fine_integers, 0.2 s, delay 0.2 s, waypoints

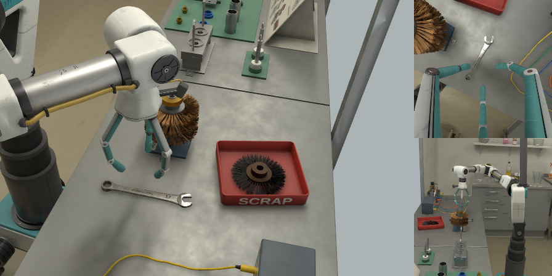R 486 -185 132, 0 3 -100, 14 -99 -3, 71, tips 0 -42 200, 36 21 200, -36 21 200. Base. Camera 764 -742 767, -19 72 -67, 95 32 7
48565,-18482,13177,-31028,-2256,-57,7064,0,-4165,19953,3624,2108,19958,-3597,2086,19980,0,0,0

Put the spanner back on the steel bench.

48490,-19029,14817,-31322,-2269,-67,7042,0,-4109,19963,3651,2146,19961,-3563,2068,19976,84,-6,-2
